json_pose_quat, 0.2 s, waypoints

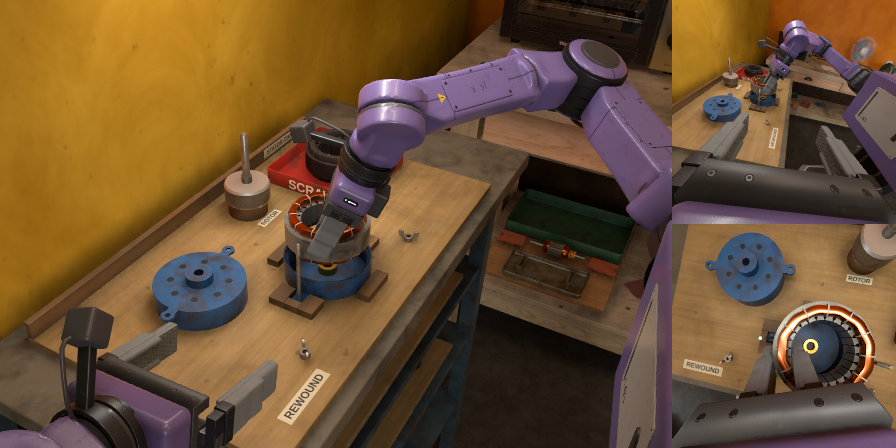R 524 -182 104, 38 8 -92, 21 -98 0, 26. L 491 158 221, -11 -95 -28, -99 11 3, 94. Camera 243 531 682, 28 -76 -58, -93 -36 2
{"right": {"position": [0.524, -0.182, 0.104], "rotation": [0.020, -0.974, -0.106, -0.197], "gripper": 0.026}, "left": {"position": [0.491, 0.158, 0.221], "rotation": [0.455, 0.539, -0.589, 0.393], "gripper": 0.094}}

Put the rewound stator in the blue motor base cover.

{"right": {"position": [0.523, -0.182, 0.088], "rotation": [0.009, -0.974, -0.107, -0.200], "gripper": 0.000}, "left": {"position": [0.490, 0.159, 0.221], "rotation": [0.455, 0.539, -0.590, 0.394]}}
